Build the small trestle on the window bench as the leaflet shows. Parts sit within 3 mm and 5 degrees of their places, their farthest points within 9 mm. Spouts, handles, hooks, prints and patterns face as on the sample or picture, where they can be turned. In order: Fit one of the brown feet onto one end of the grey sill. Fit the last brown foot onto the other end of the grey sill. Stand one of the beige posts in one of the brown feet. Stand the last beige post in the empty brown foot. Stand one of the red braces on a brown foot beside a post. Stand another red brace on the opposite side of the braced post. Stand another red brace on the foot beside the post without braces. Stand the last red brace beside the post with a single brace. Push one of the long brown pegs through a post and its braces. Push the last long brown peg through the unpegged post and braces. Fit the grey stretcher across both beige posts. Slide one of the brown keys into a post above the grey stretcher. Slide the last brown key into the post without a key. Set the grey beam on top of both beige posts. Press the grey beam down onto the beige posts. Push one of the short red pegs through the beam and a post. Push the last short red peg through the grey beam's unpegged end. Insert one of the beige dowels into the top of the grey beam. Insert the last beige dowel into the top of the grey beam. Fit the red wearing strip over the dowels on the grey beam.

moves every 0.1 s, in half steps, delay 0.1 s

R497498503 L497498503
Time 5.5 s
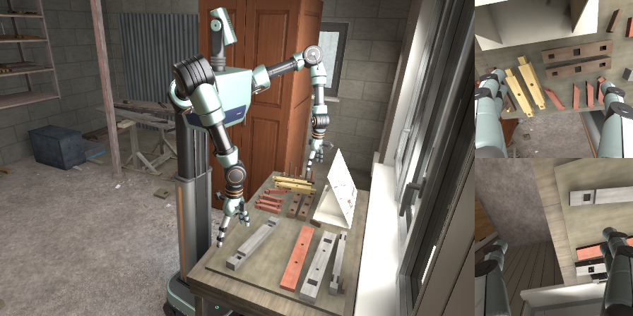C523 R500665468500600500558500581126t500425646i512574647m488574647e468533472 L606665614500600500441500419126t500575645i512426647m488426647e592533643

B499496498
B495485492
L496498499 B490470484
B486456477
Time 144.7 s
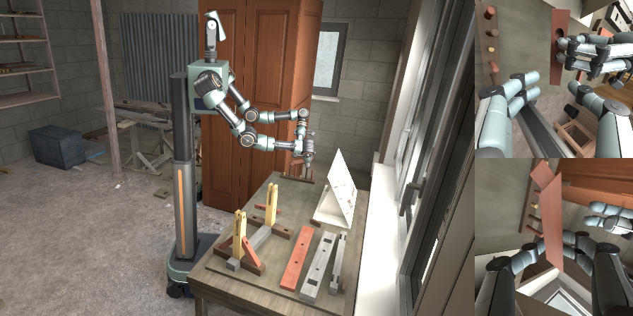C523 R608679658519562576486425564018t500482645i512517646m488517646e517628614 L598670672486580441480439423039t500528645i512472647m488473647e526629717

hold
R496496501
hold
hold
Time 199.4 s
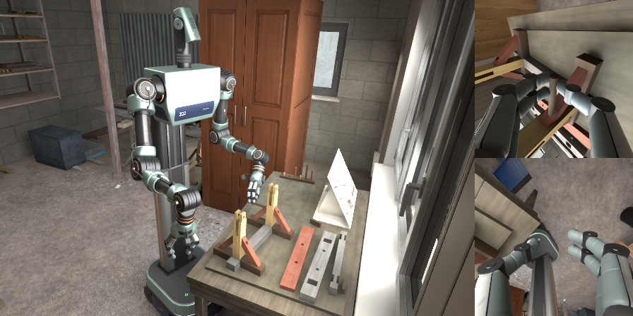C523 R453691471485599507407488464038t500472645i512527647m488527646e411635528 L525695568482569430539570559006t500511645i512488646m488488646e480646665

hold
L507498497
L514498492
L516498491
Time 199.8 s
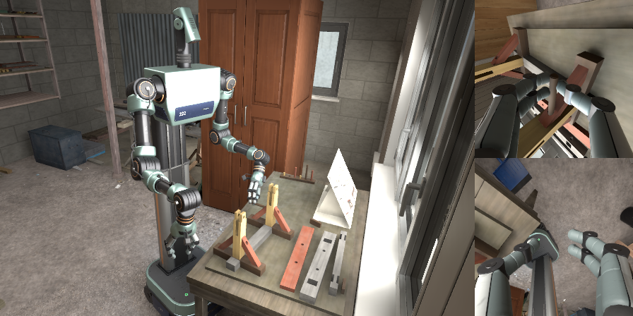C523 R453691471485599507407488464038t500472645i512527647m488527646e411635528 L526695567482569430539571559006t500511645i512488646m488488646e481646664

L516498491
L516498491
L516498491
L514498492
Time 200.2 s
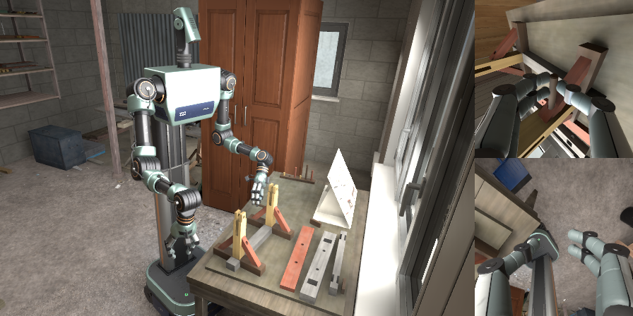C523 R453691471485599507407488464038t500472645i512527647m488527646e411635528 L530695564482569430539571559006t500511645i512488646m488488646e485646662

L514498492
L515498489
L514498492
L509498496
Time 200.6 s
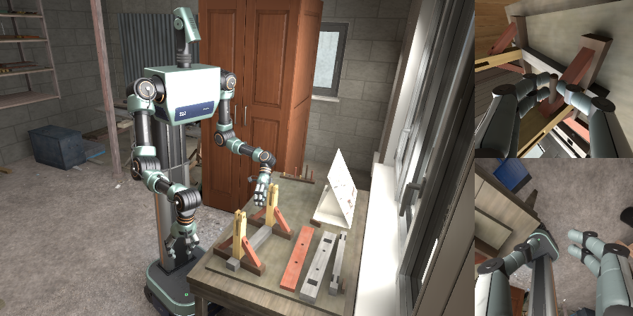C523 R453691471485599507407488464038t500472645i512527647m488527646e411635528 L533695562482569430539571559006t500511645i512488646m488488646e488647659

L502498499
hold
hold
hold
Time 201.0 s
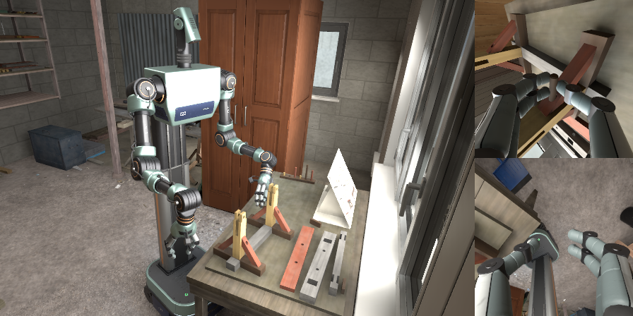C523 R453691471485599507407488464038t500472645i512527647m488527646e411635528 L534695562482569430539570559006t500511645i512488646m488488646e488647659

hold
Lt500495498i500504499m500503499
Lt500501500i500501500m500501500
Lt500501500i500498500m500498500
Lt500502500i500497500m500497500
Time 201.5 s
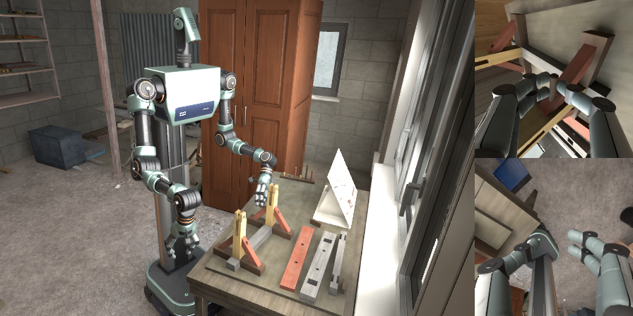C523 R453691471485599507407488464038t500472645i512527647m488527646e411635528 L534695562482569430539570559009t500513645i512487647m488487647e488647659

Lt500503500i500496500m500496500
Lt500506500i500495500m500495500
hold
hold
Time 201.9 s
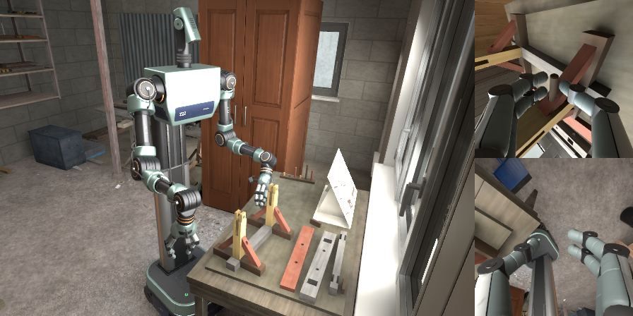C523 R453691471485599507407488464038t500472645i512527647m488527646e411635528 L533695562482569430539570559017t500517645i512483647m488483646e488647659

Lt500502500
hold
L494500507
L485502515
L475504524
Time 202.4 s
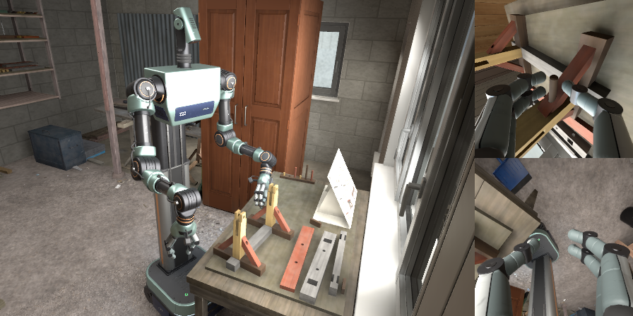C523 R453691471485599507407488464038t500472645i512527647m488527646e411635528 L532696563482569430539570559022t500520645i512481647m488481646e487646660

L472504527
L472504527t500496500i500505500m500505500
L474504524
L480502519t500496500i500505500m500499500
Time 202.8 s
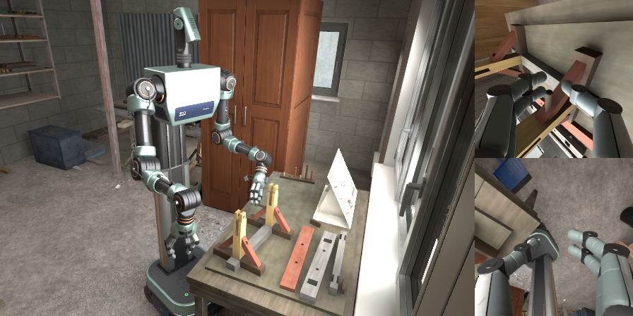C523 R453691471485599507407488464038t500472645i512527647m488527646e411635528 L526697568482569430539570559016t500517645i512484647m488484647e481646665

Lt500496500i500505500m500497500
L502500499t500496500i500505500
L514500492t500496500i500503500
L519498488t500494498i500505498m500507498
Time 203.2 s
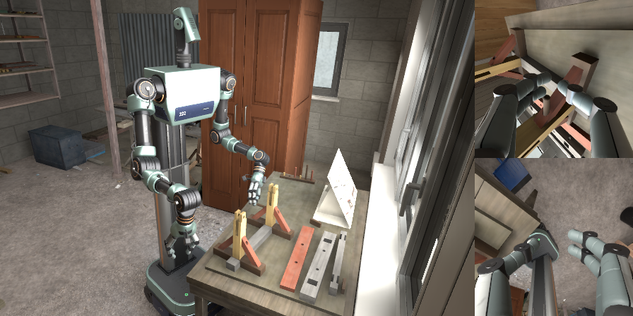C523 R453691471485599507407488464038t500472645i512527647m488527646e411635528 L527697568482569430539570559010t500513645i512490647m488482647e482646666

L520498487t500498500i500501500m500503500
L519498489m500504500
L516498491m500504501
L511498495m500505500
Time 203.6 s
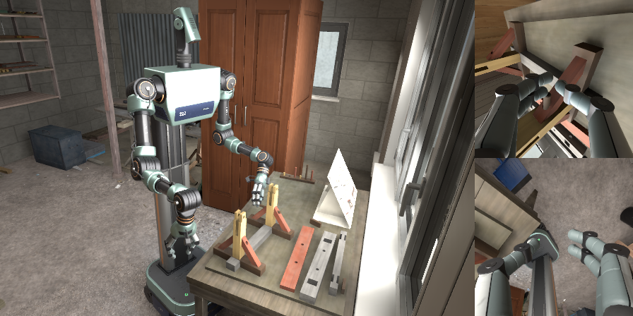C523 R453691471485599507407488464038t500472645i512527647m488527646e411635528 L531697565482569430539571559006t500511645i512491647m488485647e485646663

Lt500499499i500501499m500502499
Lt500489495i500509496m500508496
L498498501t500500501i500499500m500502500
Lt500503502
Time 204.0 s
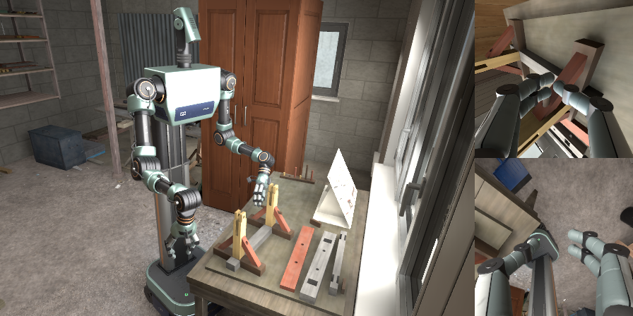C523 R453691471485599507407488464038t500472645i512527647m488527646e411635528 L531697565482569430539570559000t500505643i512494645m488492645e486646662

L493494509i500496502
L483488527
L478486540502500499500t500509500i500491500m500492500
L483490547505500496500t500516500i500484500m500484500
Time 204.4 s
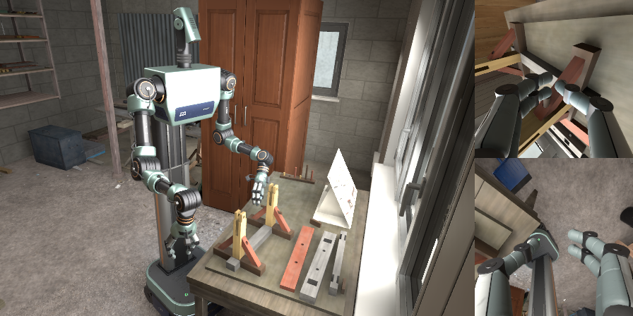C523 R453691471485599507407488464038t500472645i512527647m488527646e411635528 L529695570482569430539570560007t500512646i512489647m488489646e484646667

L500504546511500491500
L520524541520500485500t500509500
L535536541525500483500
L542540547529502481500m500499500
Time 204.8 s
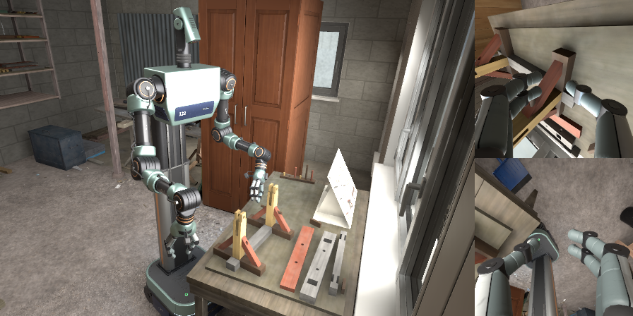C523 R453691471485599507407488464038t500472645i512527647m488527646e411635528 L532700579489579440546557568035t500526646i512475647m488475646e484645671

L545538553530502478500
L544534557531504476500
L544528562531504476500
L545524563531504476500
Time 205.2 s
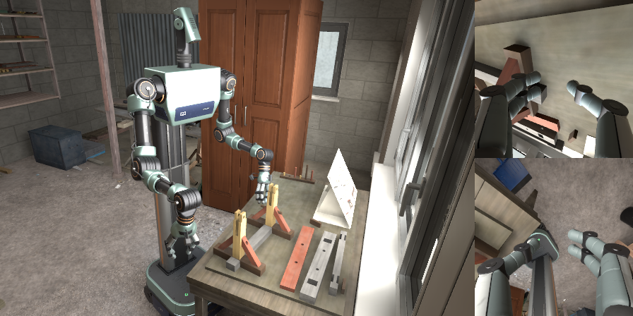C523 R453691471485599507407488464038t500472645i512527647m488527646e411635528 L541707590501590457554536576035t500527646i512475647m488474647e486645672

L545522563529506477500
L545518563529506477500
L546512565530506478500
L545508568532508478500
